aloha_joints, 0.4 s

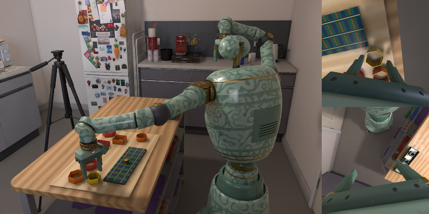R joints 151 34 -91 101 -95 135 -157, 387 -140 394, 0 0 -100, 0 100 0, 110. L joints 105 118 -99 49 126 -101 -17, 55 809 57, 0 0 -100, -36 93 0, 63. Torso joints 224. Base. Camera -877 953 695, 83 -42 -36, -46 -89 -2
[1.833, 2.064, -1.722, 0.858, 2.193, -1.766, -0.292, 0.57, 2.628, 0.599, -1.589, 1.764, -1.665, 2.350, -2.741, 1.00, 0.224, 0.000, 0.000, 0.000]

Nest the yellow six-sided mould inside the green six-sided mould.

[1.844, 2.061, -1.746, 0.868, 2.185, -1.743, -0.285, 0.57, 2.628, 0.598, -1.590, 1.763, -1.665, 2.350, -2.742, 1.00, 0.224, 0.000, 0.000, 0.000]
